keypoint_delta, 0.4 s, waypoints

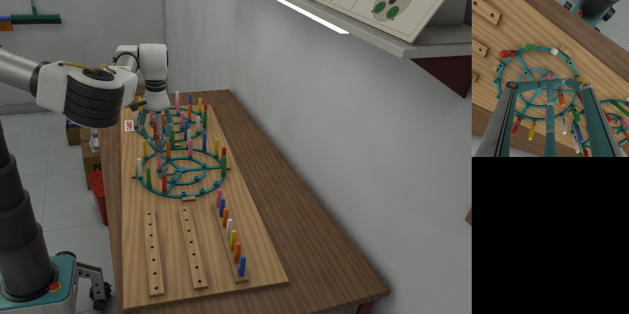R -200 660 1049, 0 100 -1, -31 1 95, 0, tips 0 -7 199, 5 3 199, -5 3 199. Base. Camera 769, 4 54 84, 100 -7 0

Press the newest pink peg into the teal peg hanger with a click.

R499519500t500502499i497498499m503499499 B500500500
